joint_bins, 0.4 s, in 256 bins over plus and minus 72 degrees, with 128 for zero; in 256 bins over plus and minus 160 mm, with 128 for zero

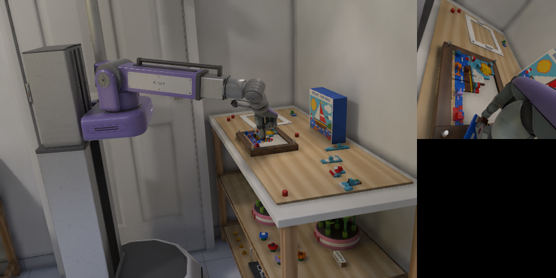R joints 21 83 66 37 -80 -89, 597 -86 88, 1 -1 -100, 46 89 -1, 0, tips 16 41 121, 16 65 123, 6 34 80, -8 30 72, -17 31 64. Torso joints 653. Base. Camera 384 -1516 582, 0 95 -33, 100 -3 -8

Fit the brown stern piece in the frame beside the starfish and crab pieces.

118 127 158 125 107 99 1 128 128 128 128 128 128 128 128 128 128 128 128 128 128 128 128 128 128 128
